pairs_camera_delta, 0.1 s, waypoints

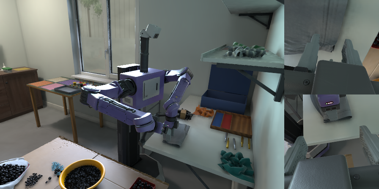R 90 179 890, 40 31 86, 87 18 -47, 94. L 172 260 1070, 2 92 40, -50 35 -79, 42. Base. Camera 651, 2 -94 -33

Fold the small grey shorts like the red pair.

R: position x=+0 y=+0 z=-1 | L: position x=+1 y=+35 z=+12 rotation rx=-0.2 ry=+0.6 rz=+0.3 grip=-1 | base forward=+0 left=+0 turn_left=-0.1
